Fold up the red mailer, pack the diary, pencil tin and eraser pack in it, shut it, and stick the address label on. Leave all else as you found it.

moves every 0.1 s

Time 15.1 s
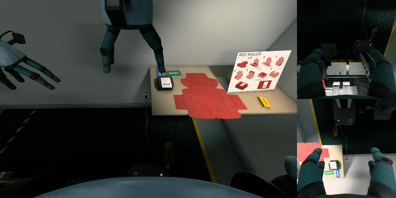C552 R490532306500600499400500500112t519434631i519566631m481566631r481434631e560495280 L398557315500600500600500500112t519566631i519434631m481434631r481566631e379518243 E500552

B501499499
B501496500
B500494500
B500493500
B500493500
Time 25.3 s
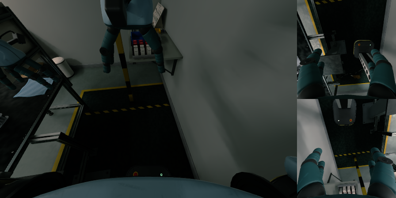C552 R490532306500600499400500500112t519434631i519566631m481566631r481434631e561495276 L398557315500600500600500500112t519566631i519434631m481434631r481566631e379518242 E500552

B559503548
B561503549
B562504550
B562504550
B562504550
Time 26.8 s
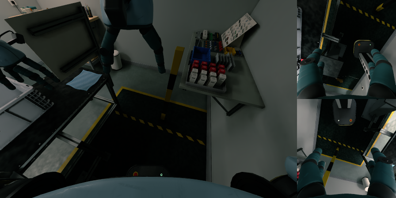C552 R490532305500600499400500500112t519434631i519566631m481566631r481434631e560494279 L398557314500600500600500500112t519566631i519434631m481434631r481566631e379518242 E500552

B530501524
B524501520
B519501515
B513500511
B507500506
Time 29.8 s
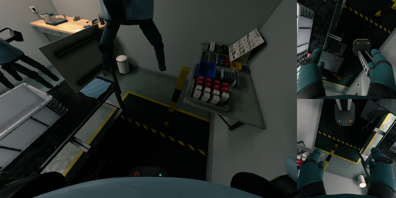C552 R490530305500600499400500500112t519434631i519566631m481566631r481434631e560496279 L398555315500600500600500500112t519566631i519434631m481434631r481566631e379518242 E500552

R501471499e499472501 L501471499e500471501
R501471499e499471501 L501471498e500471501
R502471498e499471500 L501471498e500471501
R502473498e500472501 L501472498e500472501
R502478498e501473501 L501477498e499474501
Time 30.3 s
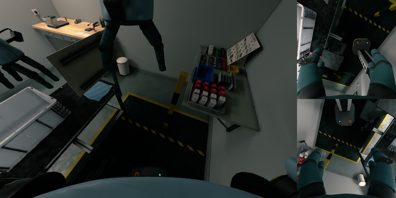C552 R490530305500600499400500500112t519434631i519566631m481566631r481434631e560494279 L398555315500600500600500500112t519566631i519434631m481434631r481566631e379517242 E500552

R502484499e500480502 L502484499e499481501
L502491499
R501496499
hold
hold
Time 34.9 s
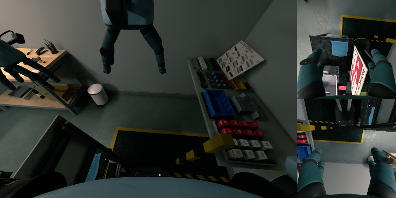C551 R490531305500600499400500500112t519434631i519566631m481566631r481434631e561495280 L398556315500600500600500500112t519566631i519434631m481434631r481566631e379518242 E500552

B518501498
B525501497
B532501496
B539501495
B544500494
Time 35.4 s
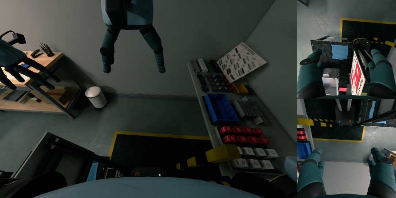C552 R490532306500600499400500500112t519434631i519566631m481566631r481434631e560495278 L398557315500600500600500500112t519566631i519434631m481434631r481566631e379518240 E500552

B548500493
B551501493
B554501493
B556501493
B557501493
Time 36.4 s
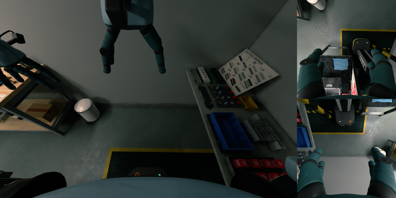C552 R490532305500600499400500500112t519434631i519566631m481566631r481434631e560495276 L398557314500600500600500500112t519566631i519434631m481434631r481566631e379518239 E500552

B544501494
B539501494
B533501495
B527500497
B520500498
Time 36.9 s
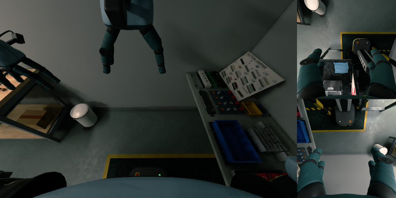C552 R490532305500600499400500500112t519434631i519566631m481566631r481434631e560494277 L398557314500600500600500500112t519566631i519434631m481434631r481566631e379518240 E500552

B513500498
hold
B503500503
B505500509
B510500517
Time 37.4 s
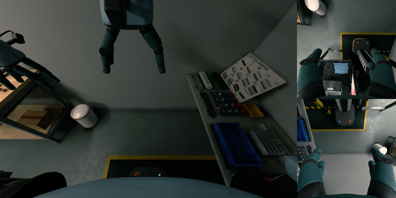C551 R490531305500600499400500500112t519434631i519566631m481566631r481434631e560495280 L398556315500600500600500500112t519566631i519434631m481434631r481566631e379518243 E500552

B514501524
B519501531
B523501537
B527501544
B530502551
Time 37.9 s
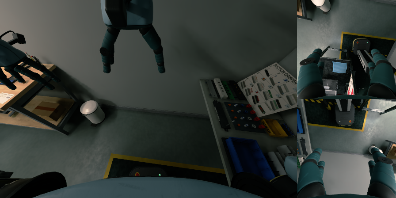C552 R490532306500600499400500500112t519434631i519566631m481566631r481434631e561495277 L398557315500600500600500500112t519566631i519434631m481434631r481566631e379518243 E500552

B533502557
B537502562
B540503567
B543503572
B545503575
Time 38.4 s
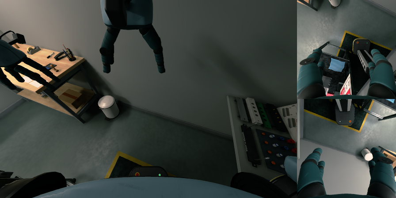C552 R490532306500600499400500500112t519434631i519566631m481566631r481434631e561495276 L398557315500600500600500500112t519566631i519434631m481434631r481566631e379518244 E500552

B547504579
B549504582
B551504585
B552504586
B552505587
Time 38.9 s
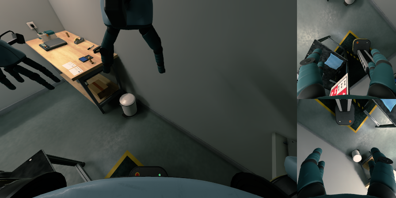C552 R490532305500600499400500500112t519434631i519566631m481566631r481434631e560495280 L398557315500600500600500500112t519566631i519434631m481434631r481566631e378518242 E500552

B552505588
B552505588
B552504587
B551504586
B550504584
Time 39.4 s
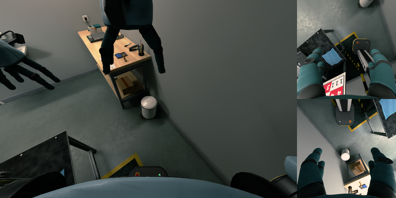C552 R490532305500600499400500500112t519434631i519566631m481566631r481434631e562495275 L398557314500600500600500500112t519566631i519434631m481434631r481566631e379518243 E500552

B549504581
B547504578
B545504575
B542503571
B539503566
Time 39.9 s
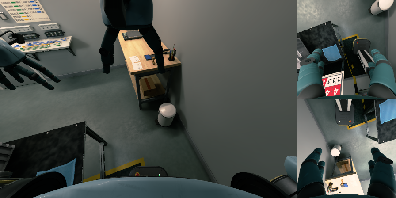C552 R490532305500600499400500500112t519434631i519566631m481566631r481434631e561495275 L398557314500600500600500500112t519566631i519434631m481434631r481566631e379518242 E500552

B536502560
B533502554
B529501549
B525501543
B521501536
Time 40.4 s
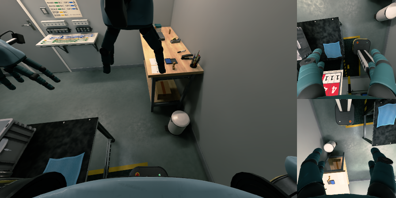C552 R490532305500600499400500500112t519434631i519566631m481566631r481434631e561495277 L398557314500600500600500500112t519566631i519434631m481434631r481566631e379518242 E500552

B517501529
B513501522
B509500514
B505500507
B503499503
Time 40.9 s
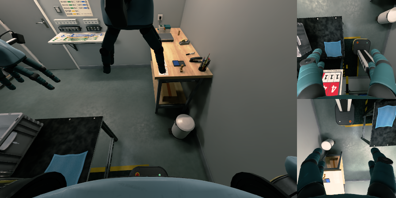C552 R490532305500600499400500500112t519434631i519566631m481566631r481434631e561495279 L398557314500600500600500500112t519566631i519434631m481434631r481566631e379518242 E500552

B505498503
B511497507
B517496511
B523494515
B528493518
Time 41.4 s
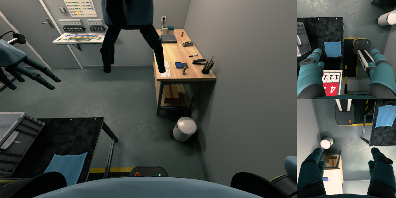C551 R490532306500600499400500500112t519434631i519566631m481566631r481434631e560495281 L398557315500600500600500500112t519566631i519434631m481434631r481566631e379518244 E500552

B533492521
B538491524
B542490528
B546489530
B549488532
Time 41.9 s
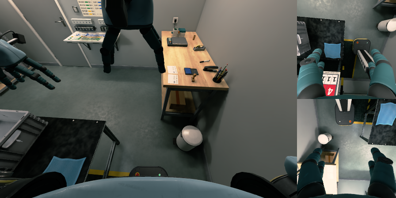C552 R490532306500600499400500500112t519434631i519566631m481566631r481434631e560495277 L398557315500600500600500500112t519566631i519434631m481434631r481566631e378518242 E500552

B552488534
B555487536
B558487537
B559486538
B560486539
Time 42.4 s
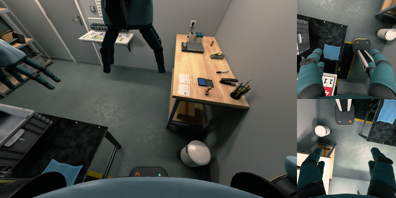C552 R490532306500600499400500500112t519434631i519566631m481566631r481434631e560495276 L398557315500600500600500500112t519566631i519434631m481434631r481566631e378518241 E500552

B560486539
B560487539
B559487539
B559486538
B557486537
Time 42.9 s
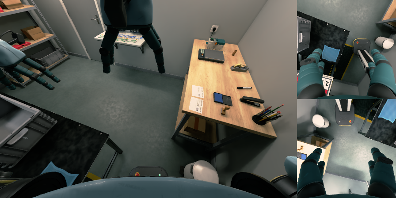C552 R490532305500600499400500500112t519434631i519566631m481566631r481434631e560495276 L398557315500600500600500500112t519566631i519434631m481434631r481566631e378518241 E500552

B554487535
B551488533
B549489531
B545490529
B541490527
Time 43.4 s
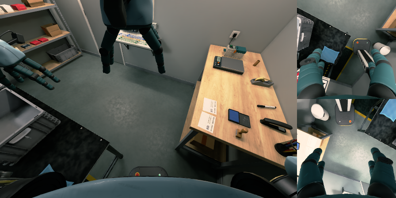C552 R490532305500600499400500500112t519434631i519566631m481566631r481434631e560495276 L398557314500600500600500500112t519566631i519434631m481434631r481566631e378518241 E500552

B536491524
B532492521
B526494517
B521495513
B515496510
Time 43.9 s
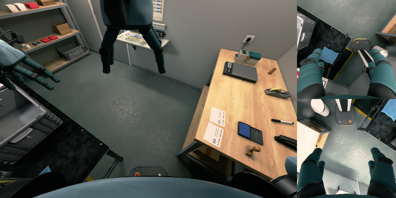C552 R490532305500600499400500500112t519434631i519566631m481566631r481434631e560494278 L398557314500600500600500500112t519566631i519434631m481434631r481566631e378518241 E500552

B510497507
hold
hold
hold
hold
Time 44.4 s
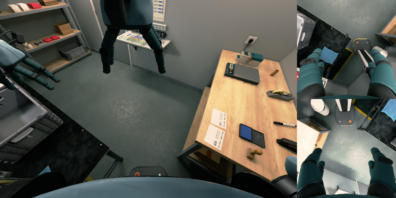C552 R490532305500600499400500500112t519434631i519566631m481566631r481434631e560495280 L398557314500600500600500500112t519566631i519434631m481434631r481566631e379518242 E500552

hold
hold
hold
hold
hold
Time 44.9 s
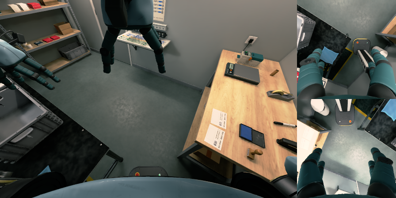C552 R490532305500600499400500500112t519434631i519566631m481566631r481434631e560495279 L398557315500600500600500500112t519566631i519434631m481434631r481566631e379518242 E500552

hold
B502499502
B506498505
B512497510
B517496514
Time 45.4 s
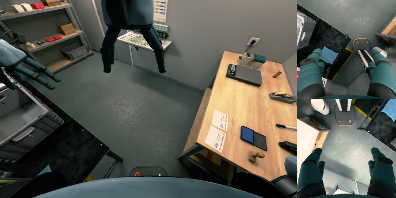C551 R490532306500600499400500500112t519434631i519566631m481566631r481434631e560495280 L398557315500600500600500500112t519566631i519434631m481434631r481566631e379518244 E500552

B523494519
B527493523
B532492527
B536491530
B541490533
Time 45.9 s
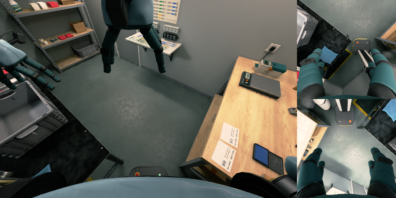C552 R490532306500600499400500500112t519434631i519566631m481566631r481434631e560495278 L398557315500600500600500500112t519566631i519434631m481434631r481566631e379518242 E500552

B544489536
B548488540
B551488543
B554487545
B556487546
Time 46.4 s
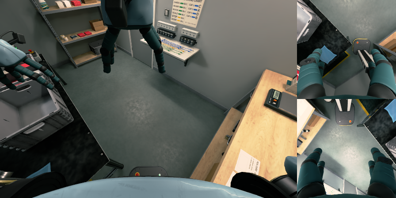C552 R490532306500600499400500500112t519434631i519566631m481566631r481434631e560495276 L398557315500600500600500500112t519566631i519434631m481434631r481566631e378518242 E500552

B558486548
B560486550
B561486551
B561486551
B561486551
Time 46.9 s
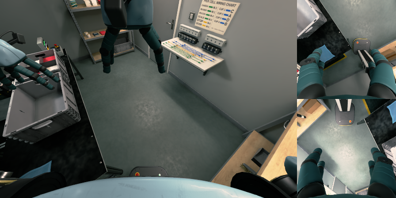C552 R490532305500600499400500500112t519434631i519566631m481566631r481434631e560495275 L398557315500600500600500500112t519566631i519434631m481434631r481566631e378518241 E500552

B561486551
B560486550
B559486548
B557487547
B555487546
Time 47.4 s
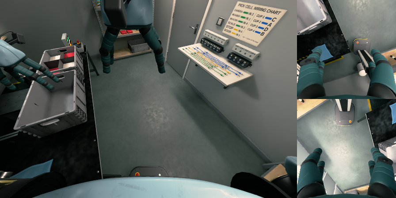C552 R490532305500600499400500500112t519434631i519566631m481566631r481434631e560495279 L398557315500600500600500500112t519566631i519434631m481434631r481566631e378518242 E500552

B552487544
B549488541
B546489538
B542490535
B538490531
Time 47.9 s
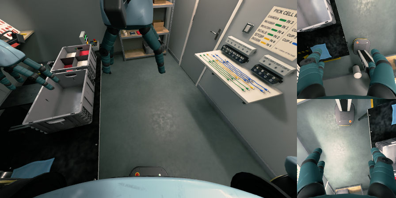C552 R490532305500600499400500500112t519434631i519566631m481566631r481434631e560495279 L398557314500600500600500500112t519566631i519434631m481434631r481566631e378518241 E500552

B534491528
B529493524
B524494520
B519495516
B514496512
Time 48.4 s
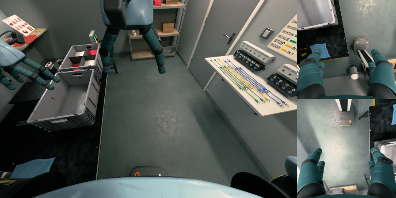C552 R490532305500600499400500500112t519434631i519566631m481566631r481434631e560494278 L398557314500600500600500500112t519566631i519434631m481434631r481566631e379518241 E500552

B509498508
hold
B502500501
B503500500
B506500500
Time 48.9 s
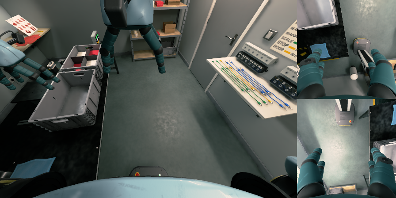C551 R490532305500600499400500500112t519434631i519566631m481566631r481434631e560495280 L398557315500600500600500500112t519566631i519434631m481434631r481566631e379518243 E500552

B508500500
B511500501
B514500501
B517500501
B519501502
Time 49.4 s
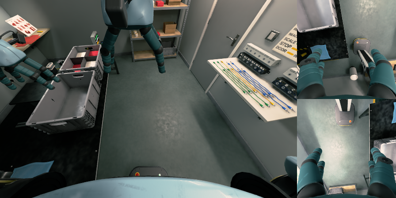C552 R490532306500600499400500500112t519434631i519566631m481566631r481434631e560495279 L398557315500600500600500500112t519566631i519434631m481434631r481566631e379518242 E500552

B521501502
B524501502
B527501502
B529501502
B531501502
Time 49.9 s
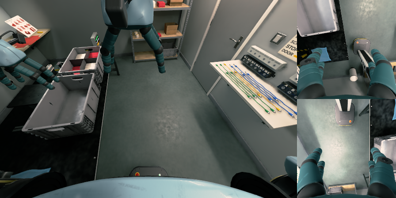C552 R490532306500600499400500500112t519434631i519566631m481566631r481434631e560495278 L398557315500600500600500500112t519566631i519434631m481434631r481566631e379518241 E500552

B533501503
B535501503
B537501503
B540501503
B542501504
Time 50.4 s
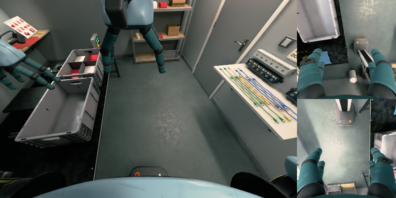C552 R490532306500600499400500500112t519434631i519566631m481566631r481434631e560495278 L398557315500600500600500500112t519566631i519434631m481434631r481566631e379518241 E500552

B544501504
B545501504
B547501504
B549502504
B551502504
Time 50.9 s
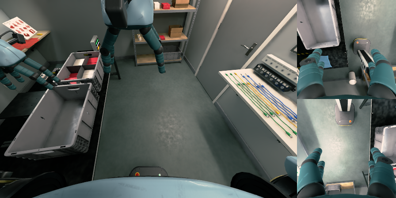C552 R490532305500600499400500500112t519434631i519566631m481566631r481434631e560495277 L398557315500600500600500500112t519566631i519434631m481434631r481566631e379518240 E500552

B552501504
B553501504
B555502504
B556502505
B557502505
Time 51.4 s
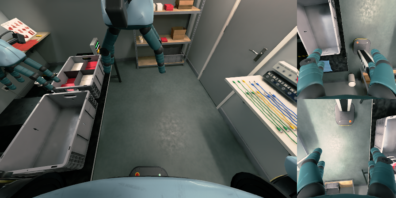C552 R490532305500600499400500500112t519434631i519566631m481566631r481434631e560495277 L398557315500600500600500500112t519566631i519434631m481434631r481566631e379518240 E500552

B558502505
B560502505
B561501505
B561501505
B562502505
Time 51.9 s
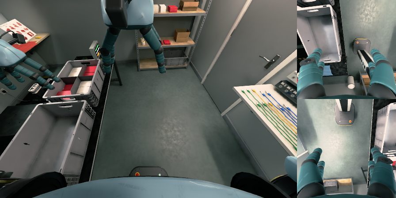C552 R490532305500600499400500500112t519434631i519566631m481566631r481434631e560495276 L398557315500600500600500500112t519566631i519434631m481434631r481566631e379518239 E500552

B562502505
B563502505
B563502505
B563502505
B563502505
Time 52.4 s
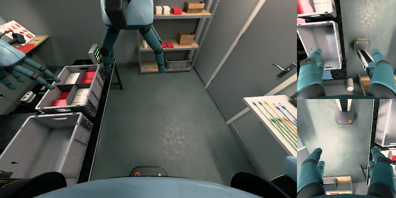C552 R490532305500600499400500500112t519434631i519566631m481566631r481434631e560495276 L398557315500600500600500500112t519566631i519434631m481434631r481566631e379518239 E500552

B564502505
B564502505
B563502505
B563502505
B562502505
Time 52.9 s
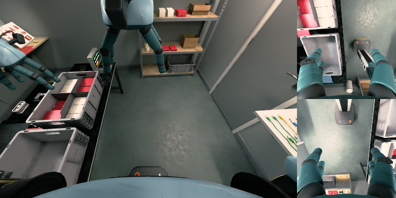C552 R490532305500600499400500500112t519434631i519566631m481566631r481434631e560495276 L398557315500600500600500500112t519566631i519434631m481434631r481566631e379518239 E500552

B562502505
B561502505
B561502505
B560502505
B559501505
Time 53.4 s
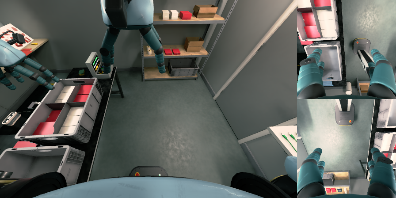C552 R490532305500600499400500500112t519434631i519566631m481566631r481434631e560495276 L398557315500600500600500500112t519566631i519434631m481434631r481566631e379518239 E500552

B558501505
B557502505
B555502505
B554502504
B553502504
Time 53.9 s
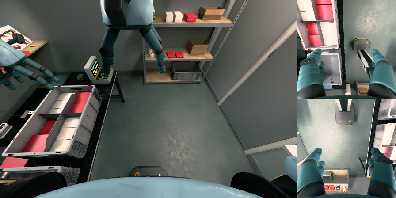C552 R490532305500600499400500500112t519434631i519566631m481566631r481434631e560495277 L398557315500600500600500500112t519566631i519434631m481434631r481566631e379518239 E500552

B552502504
B550501504
B548501504
B546501504
B544501504
